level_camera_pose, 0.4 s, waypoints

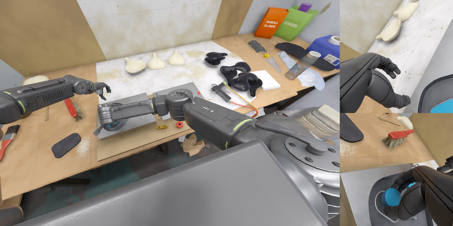R -330 566 287, 0 100 2, -78 -1 62, 32, tips 13 16 104, 20 61 105, 5 61 105, -9 36 47, -18 35 43. L -376 518 450, 0 100 1, -9 1 -100, 44, tips 13 -11 105, 20 -68 106, 5 -68 106, -8 -34 55, -18 -33 50. Camera 635, 0 85 53, 100 0 0
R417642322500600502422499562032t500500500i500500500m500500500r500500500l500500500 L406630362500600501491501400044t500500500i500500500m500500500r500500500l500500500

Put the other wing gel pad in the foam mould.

R417646322498600505422495562018t500504500i500498500m500498500r500500499 L406630362500600501491501400045
